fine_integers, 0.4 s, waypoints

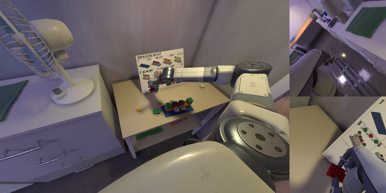R 549 -348 84, 1 0 -100, 100 5 1, 16, tips 17 25 107, 18 67 108, 6 45 63, -10 42 56, -22 42 51. L 323 242 522, -5 4 -100, -45 -89 -2, 96, tips 15 12 123, 21 -106 124, 4 -106 125, -13 -107 122, -28 -104 102. Base. Head -29 48. Camera 119 -38 600, 58 -33 -74, -49 -87 0
54932,-34848,8404,21565,22766,104,1601,1725,2478,10696,1771,6680,10800,614,4478,6254,-997,4217,5637,-2178,4155,5145,32302,24198,52173,-30246,7260,891,9600,1502,1198,12309,2111,-10566,12424,400,-10620,12530,-1256,-10690,12154,-2816,-10437,10222,0,0,0,-5111,8403

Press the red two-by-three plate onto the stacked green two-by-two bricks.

44073,-44899,10077,23307,21039,9,86,1652,2777,10490,1847,6005,10522,614,4480,6245,-1044,4169,5685,-2121,4074,5210,32290,24189,52174,-30235,7256,888,9600,1500,1194,12310,2112,-10563,12425,400,-10616,12531,-1257,-10692,12153,-2817,-10434,10224,2,2,0,-5094,8403
